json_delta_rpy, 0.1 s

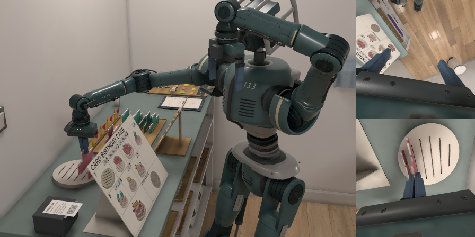R 561 -408 123, -1 0 -100, 71 -71 0, 2. L 314 161 540, 0 0 -100, 0 100 0, 110. Base. Camera 1125 1148 1001, -50 -76 -42, -84 55 -1

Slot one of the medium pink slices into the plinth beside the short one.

{"right": {"position": {"x": 0.5, "y": 0.2, "z": -2.2}, "grip": 0.00}}
